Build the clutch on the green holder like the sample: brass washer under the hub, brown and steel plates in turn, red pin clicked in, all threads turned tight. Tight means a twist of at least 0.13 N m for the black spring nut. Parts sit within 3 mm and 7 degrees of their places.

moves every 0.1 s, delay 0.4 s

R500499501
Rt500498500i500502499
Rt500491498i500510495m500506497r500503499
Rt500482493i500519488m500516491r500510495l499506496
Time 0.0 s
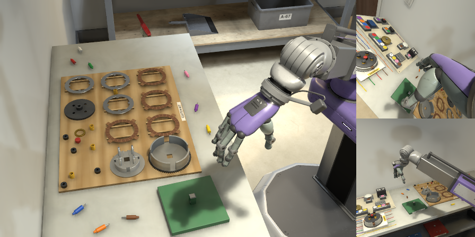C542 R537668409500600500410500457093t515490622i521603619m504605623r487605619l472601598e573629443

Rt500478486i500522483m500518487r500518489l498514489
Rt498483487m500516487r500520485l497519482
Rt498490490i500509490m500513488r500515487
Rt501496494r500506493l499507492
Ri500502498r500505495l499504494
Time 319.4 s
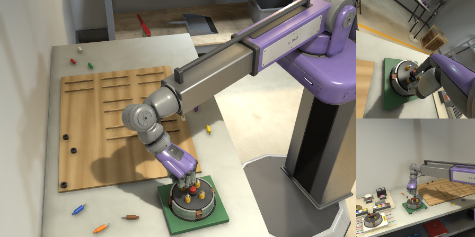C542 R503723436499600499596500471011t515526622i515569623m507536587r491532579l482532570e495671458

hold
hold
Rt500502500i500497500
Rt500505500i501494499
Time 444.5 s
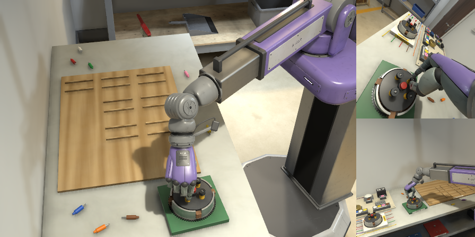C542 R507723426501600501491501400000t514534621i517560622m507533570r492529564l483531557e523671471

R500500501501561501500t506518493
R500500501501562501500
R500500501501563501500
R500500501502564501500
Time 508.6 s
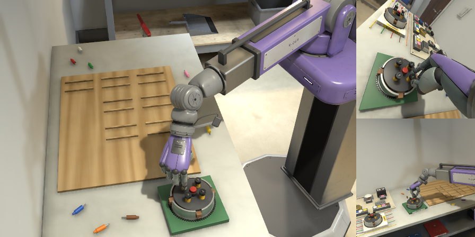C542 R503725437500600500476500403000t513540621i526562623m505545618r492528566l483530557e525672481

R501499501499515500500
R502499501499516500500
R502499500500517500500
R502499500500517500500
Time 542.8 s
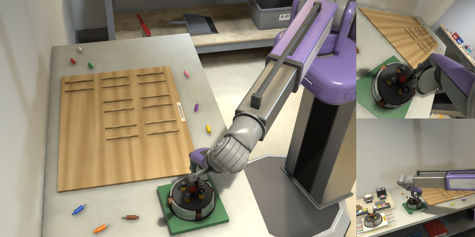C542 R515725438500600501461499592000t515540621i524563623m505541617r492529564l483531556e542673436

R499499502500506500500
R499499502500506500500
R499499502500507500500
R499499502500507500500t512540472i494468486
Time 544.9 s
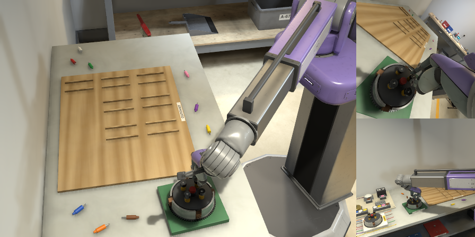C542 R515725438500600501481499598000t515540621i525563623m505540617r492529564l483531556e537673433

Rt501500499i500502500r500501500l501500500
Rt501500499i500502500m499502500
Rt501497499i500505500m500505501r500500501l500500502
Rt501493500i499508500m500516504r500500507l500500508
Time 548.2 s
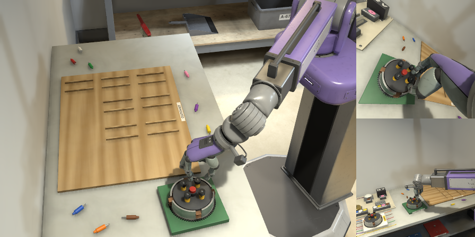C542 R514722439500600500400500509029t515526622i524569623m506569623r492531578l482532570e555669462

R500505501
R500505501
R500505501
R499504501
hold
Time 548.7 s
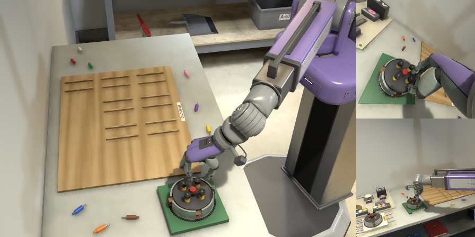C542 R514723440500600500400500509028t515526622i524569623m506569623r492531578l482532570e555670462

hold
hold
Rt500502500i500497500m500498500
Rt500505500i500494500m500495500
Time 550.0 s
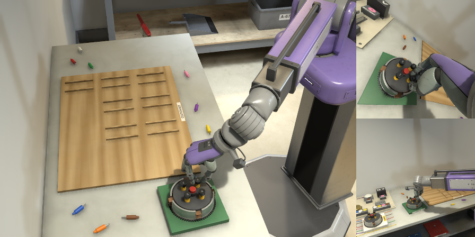C542 R514725439500600500400500509013t515533623i524563623m506560623r492531578l482532570e555672462

Rt503525490i498490497m499491494r500499496l502499496
Ri498490497m499491494
R500499500500501500500t503525489i498486496r500499496l502499496
Rt505527486i497482494r500499496l501499496
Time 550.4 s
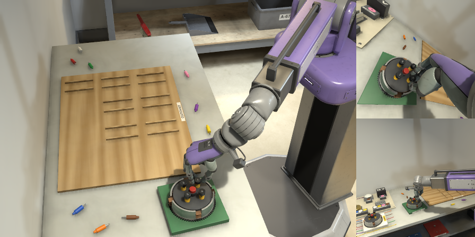C542 R514725440500600500400500509012t515532622i524564623m506556624r492531578l482532570e555672462

R499499500500501500500t506531483i497479493m500497499r500499496l501499496
R498499501500502500500t507533480i496477492m500491494r500499496l501499496
R498499501500503500500t509536477i496475491m500489493r500499496l501500497
R499499500499504500500t511534477i496474490m500490493r500499496l501500497
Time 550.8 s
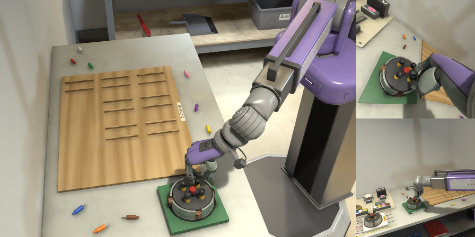C542 R514725440500600500400500510002t514538621i524564623m505548618r492530574l483531565e555672462

R500499498499506500500t511535477i499473490m499488493r500499496
R500499498500507500500r500499496l500501498
R499499497500509500500t510536476r500500496
R499499497500509500500t509537475i497473489m499487492l500501499
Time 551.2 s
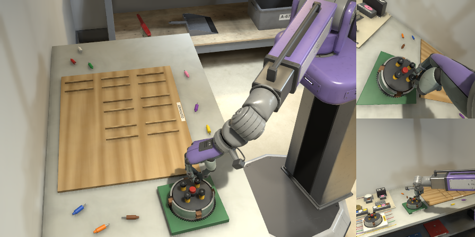C542 R514725440500600501401500513000t511542620i519562622m505546618r492529570l484530560e555672462

R500499496499510500500t509538475i497473489r500500497
R500500496499510500500
R500500496499511500500
R499500496500512500500
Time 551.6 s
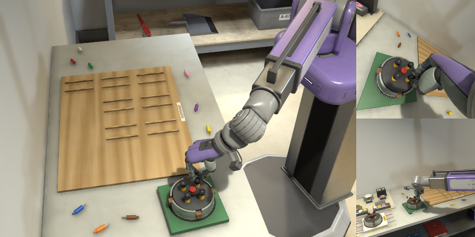C542 R514725441500600501403499523000t513541620i522561623m506545618r492528566l483531557e555672459

R499500496500515500500
R499500500500498500500t509539472i496475490m499487491r499501498
hold
Rm499486491
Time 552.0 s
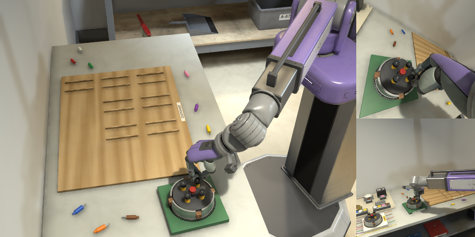C542 R514725441500600500407499537000t513542620i523561622m505545618r492528565l483531557e554672456

Rt505523483i494479491m499489494
hold
Rt505522484i493479490m498489494
Rt505524482i493479490m498488493
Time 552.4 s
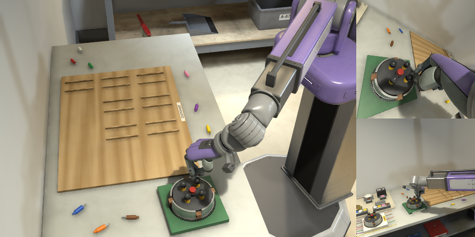C542 R513725442499600501407499538000t516559613i525555621m505540616r492529564l483531557e554672456

R503499500t505521485i494481491m498490494r500500497l500500499
Rt503514490i496484494m498494495l500500497
Rt501507495i498488496m499498498r500499497
Rt499500500i497493498m499502500r500499497l501499498
Rt497491505i496498500m499506503
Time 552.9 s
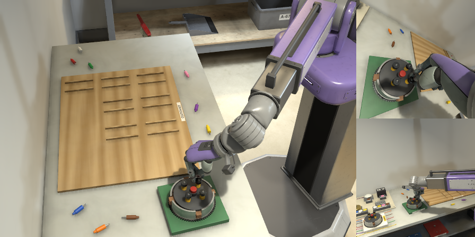C542 R513725441499600501407499537000t516559614i525555621m505539617r492529564l483531557e554672455

Rt498489506i497499500m499507503r500501500l501501502
Rt499492505i497497499r499502503l501501506
Rt500498502i497493498m499502501r499502504l500501505
R500500504t500490504i498497499m500507503r499501505l500500504
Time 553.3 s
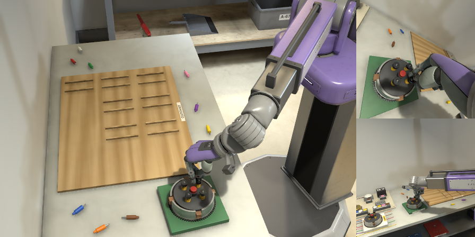C542 R513725440499600501407499537000t517560614i528554621m505539617r492528561l483531554e554672455

R499499506t499475506i498506501m500517504r500500505l500500507
R499498506t499467507i499512502m501526505r500501510l500500510
R500496503i500512501m501523504l500501510
R501496501t498471507i498507500r499502506
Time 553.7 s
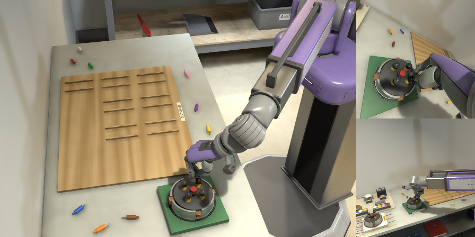C542 R514725440499600500407499537000t516560615i527557622m505542618r492529564l483531557e554672455

R502495499t501476505m501505501r500501503l500501504
R501493500t502490501r500501502
R500492501500498500500t501500500l500501502
R500495501500491500500
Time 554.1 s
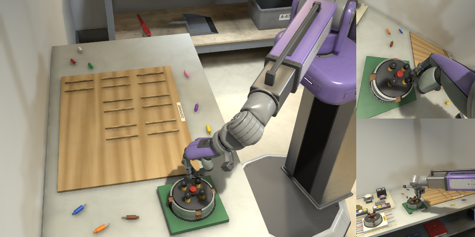C542 R513724442499600500407499537007t514543618i526566623m505564622r492530575l482531566e553671457

R501497500499483500500t500504500
R501499499499479500500
R501499499499478500500
R501499499500478500500
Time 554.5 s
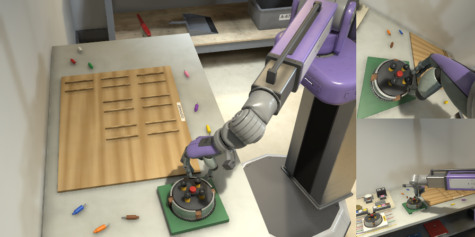C542 R513722442500600501407499536032t515522622i524569623m506569623r492532578l482532570e554670457

R501499499500480500500
R501500500500487500500
hold
R500500501499499500500
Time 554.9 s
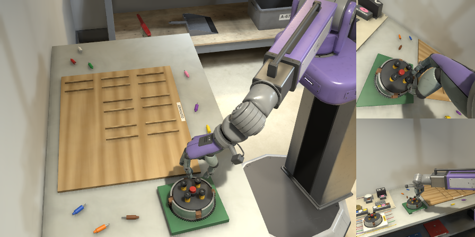C542 R514721441500600500401500516028t515526622i524569623m506569623r492532579l482532571e555669463

R500500501
hold
hold
hold
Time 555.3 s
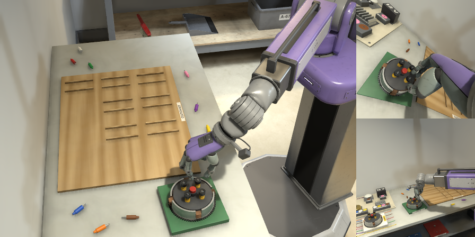C542 R514722441500600501400500493028t515526622i524569623m506569623r492532579l482532571e555669467

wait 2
R500501500500503500500
R500503500500506500500
R500505499500508500500
R500505499500509500500
R500505499500509500500
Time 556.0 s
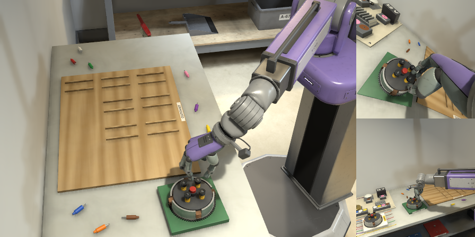C542 R514722440500600500400500493028t515526622i524569623m506569623r492532579l482532571e555669468

R500504499500508500500
hold
hold
hold
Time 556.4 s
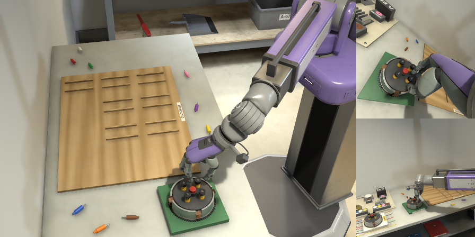C542 R514724440500600500400500502028t515526622i524569623m506569623r492532579l482532571e555671465

R500499501t500502500m500497500
Rt500506500i500497501m500494500
Rm500494499
Rt499505500i500495500m500494500
Rt499505500i500493499m500494500
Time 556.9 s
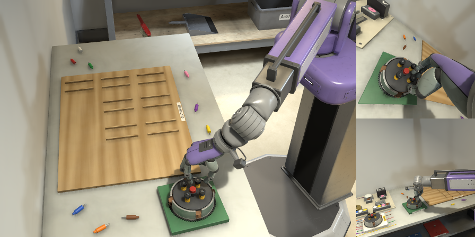C542 R514725439500600500400500509028t515526622i524569623m506569623r492532579l482532571e555672462

Rt500505500i500493499
Rt500505500i500494499m500494500
Rt500500499i500499500m500494500
Rt500503499i499499500m500499500
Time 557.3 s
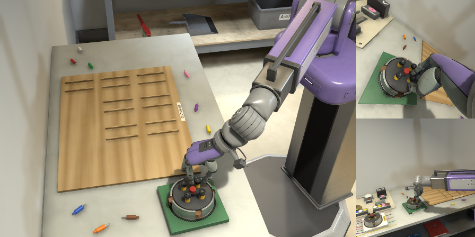C542 R514725439500600500400500509017t515532622i524565623m506562623r492532579l482532571e555672462

Rt502520491i498490497m500492495r500499497l501500498
Rt505533484i497483495m499486491r500499496l501499496
Rt505533482i497482494m499484490r500499496l502499496
Rt504532483m499485491r500499496l502499496
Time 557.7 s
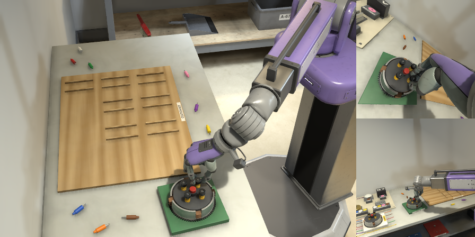C542 R514725439500600500400500509011t515533623i524562623m506556624r492532579l482532571e555672462

R500499501500501500500t504530484i496481494m500491495r500499496l502499496
Rt505531482i495477491m500495497r500499496l501499496
Rt506534479i495474490m500493496r500499496l501499496
R499499501500502500500t507537475i496470488m500491494r500499496l500500496
R499499501500503500500i499468487m499493495r500499496
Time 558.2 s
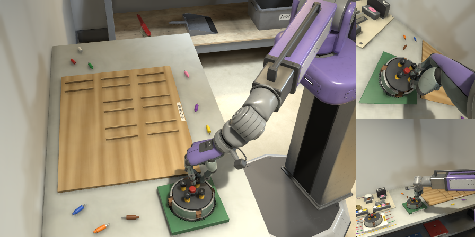C542 R514725439500600500400500509000t515539621i525562623m505546617r492531575l483531566e555672462

R499499501500505500500t506537476m499492495r500499496l500500498
R499499500499506500500t506536477r500499496l500500498
R499499500499507500500
R499499500500508500500t506537476i494469488r500500497l500501499
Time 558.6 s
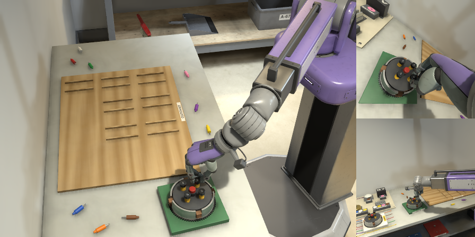C542 R514725439500600500401500511000t516540621i521565623m505543616r492529570l484530560e555672462

R499499500500509500500
R499499499500510500500
R500499500500511500500t506538475m499492495r500501498
R500499499500511499500
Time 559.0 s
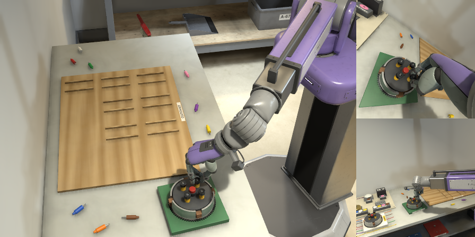C542 R514725440500600500402500517000t515540621i524563623m505542615r492528567l483530558e555672460

R499499500500512499500
R499499500500515500500
R500499500500517500500
R500499499500518500500
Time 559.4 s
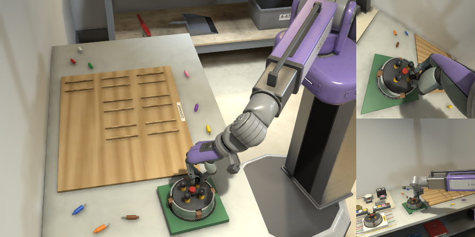C542 R514725440500600500405500531000t515540621i526562623m505542616r492529565l483531557e554672456

R499499500500518500500t508538476i492471488
R499499500500518500500
R499499500500518500500
R499499500500519500500i492470487
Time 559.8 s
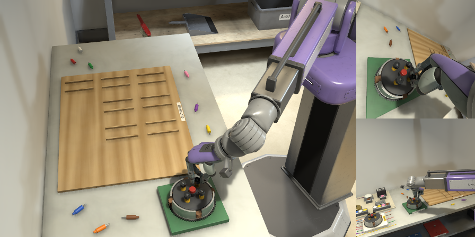C542 R514725439500600500413500549000t514540621i527561623m505541616r492529564l483531556e553672451

R499499500500518500500
R499499501500514500500
R499499501500510500500
R499499501500507500500
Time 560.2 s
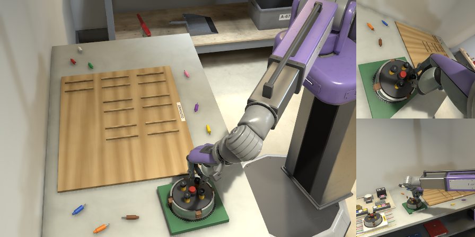C542 R515725439500600500426500568000t514540621i526562623m505542616r492529564l483531556e550672445

R499499501500507500500
R499499501500507500500
R499499501500506500500t509538476i492469486
R499499501500506500500
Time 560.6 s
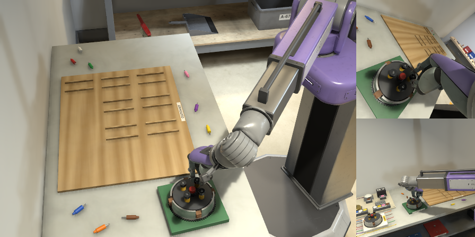C542 R515725439500600500441500580000t514540621i526562623m505542616r492529564l483531556e546672441

R499499501500507500500
R499499501500507500500
R499499501500507500500
R499499501500506500500
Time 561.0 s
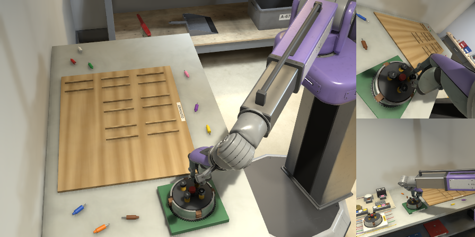C542 R515725439500600500447500585000t514540621i526562623m505542616r492529564l483531556e545672439

R499499501500507500500
R499499501500511500500t510537476i492468486
R499499501500515500500
R499499501499514500500
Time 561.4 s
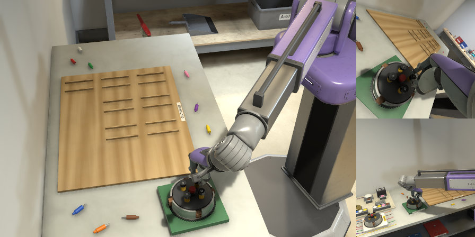C542 R515725439500600500454500589000t514540621i526562623m505542616r492529564l483531556e543673437

R499499501500510500500
R499499501500507500500
R499499501500507500500
R499499502500507500500t511537476i492467485
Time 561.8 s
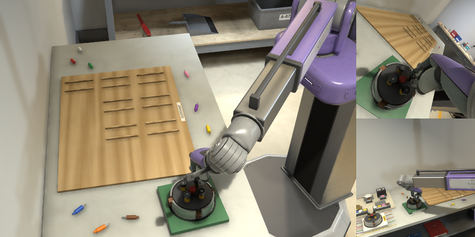C542 R515725438500600500466500594000t514540621i526562623m505542616r492529564l483531556e540673435

R499499502500506500500
R500499501500499500500
hold
hold
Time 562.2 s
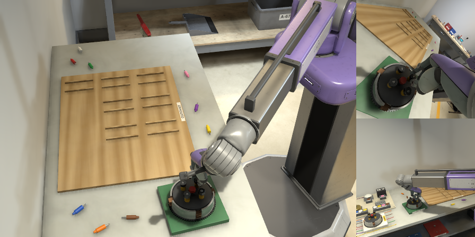C542 R515725438500600500477500597000t514540621i526562623m505542616r492529564l483531556e537673434

hold
hold
Rt509529484i494474490m499494496
Rt503511496i498491498m500498499
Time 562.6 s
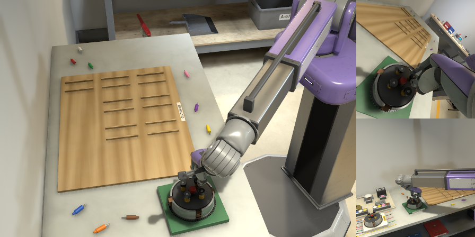C542 R515725438500600500478500598000t515540621i526562623m505541616r492529564l483531556e537673433

Rt500499500i501500500m500501500r500499500
Ri501501500r500500499
Rt500500499m500502500r500500499
Rt500500499i499501500r500501500
Rt499498499i499502500m500504500
Rt499494500i499506500m501513504r500500503l500499504
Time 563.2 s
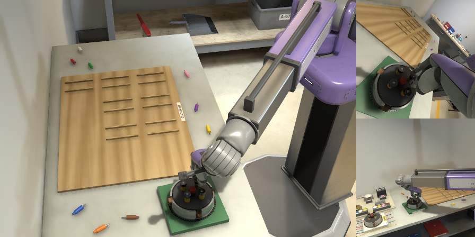C542 R515725438500600500478500597000t515539622i526563623m505541616r492529564l483531556e537673433

Rt500492501i499507500m501519506r499501505l499500505
Rt500491501i499507500m501522506r499501506l500500506
Ri499503500m501523506l500500506
Rt501494500i499500500m501513502r500501503l500501507
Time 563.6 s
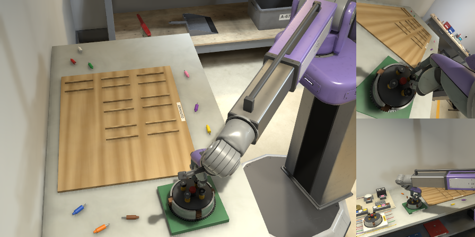C542 R515725438500600500478500598002t515537621i526565623m505542616r493529565l483531557e537673433

Rt501494501i499498500m500503501r500501503l500501506
Ri500497500m500498500r500501503l500502505
Rt501493502i500497500r499501503l500501502
Rl500501502
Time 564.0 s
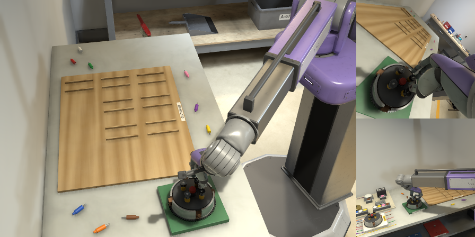C542 R515725438500600500478500598023t514530621i525573623m506564622r492530570l482531562e537673434

Rt502493501r500500501
Rr500499501
Rt502492501l501500501
Rr500500501l501500501
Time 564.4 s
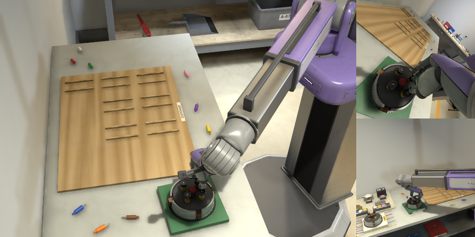C542 R514725439500600500478500598026t514528622i524569623m506569623r491532576l481532569e537672434

R500499500500499500500t502491502
R500494500500495500500
R500490500500489500500t502491502
R501488500500475500500
R500489500499461500500
R499490498499448500500
R497493496500441500500t499498500
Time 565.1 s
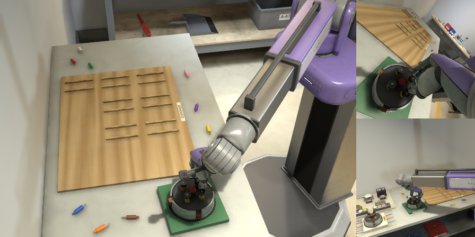C542 R514724439500600500474500597028t516526622i524569623m506569623r491532578l482532570e538672434

R496495495500437501500t499504499
R496498495499437501500t499506499
R496499495499437501500
R496499495499437500500
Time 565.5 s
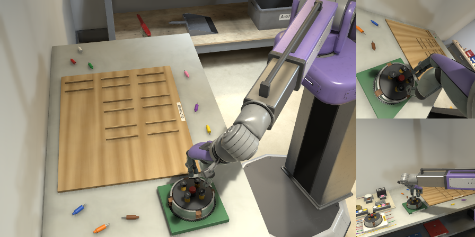C542 R514720437501600500428501569035t517520623i524569623m506569623r491532578l482532570e547668441

R496499495499438500500
R496498495498440500500
R495498495498440500500
R494498496498440500500
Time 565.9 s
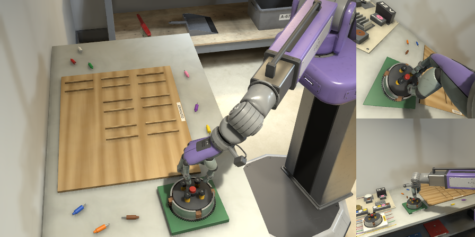C542 R512720435501600501400501492030t516525622i524569623m506569623r491532578l482532570e553667459

R494499495498439500500
R495499494498438500500
R495498494498437499500
R495498494499436499500
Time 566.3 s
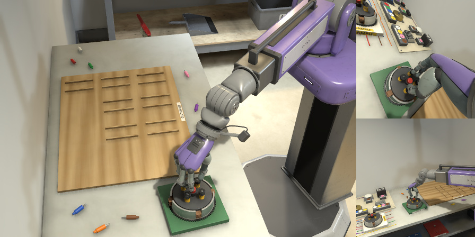C542 R511720433501600502430502429029t516525622i524569623m506569623r491532578l482532570e543667474

R494498494499436499500
R494499493500437499500
R494500493500439499500
R495501493500440499500
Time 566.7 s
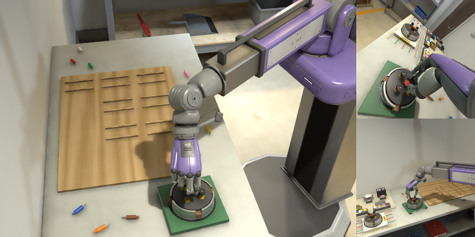C542 R509720430499600501515501401029t516525622i524569623m506569623r491532578l482532570e523667475

R496503495500450499500
R498505498501462499500
R500504500501478499500
R501502501501489499500
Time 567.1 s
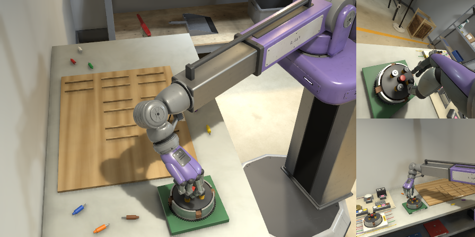C542 R507720427499600500583501445029t516525622i524569623m506569623r491532578l482532570e502668459

hold
hold
hold
hold
